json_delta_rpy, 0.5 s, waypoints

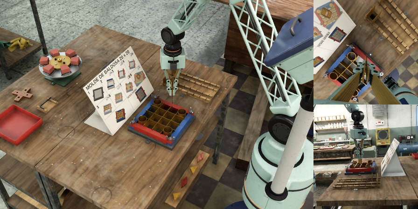R 651 -106 151, -4 4 -100, -81 -59 0, 2. Base. Camera -54 1171 1403, 39 -62 -68, -85 -53 0

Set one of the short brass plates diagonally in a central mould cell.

{"arm": {"position": {"x": -31.5, "y": 81.8, "z": -11.5}, "rotation": {"roll": 2.1, "pitch": 1.3, "yaw": 9.6}, "grip": 0.00}, "base": {"forward": 0.0, "left": -0.1, "turn_left": 0.0}}
